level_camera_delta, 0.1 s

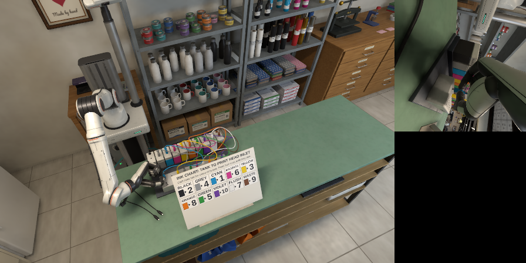R -246 1023 647, 89 42 16, -17 -3 99, 0, tips 24 53 154, 26 79 157, 9 64 89, -14 60 79, -31 60 72. Base. Camera 1960, -5 73 69, 100 7 0

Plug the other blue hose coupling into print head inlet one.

R499505500500500500501t504522487i505478486m500500500r500500500l501500500 B500500500
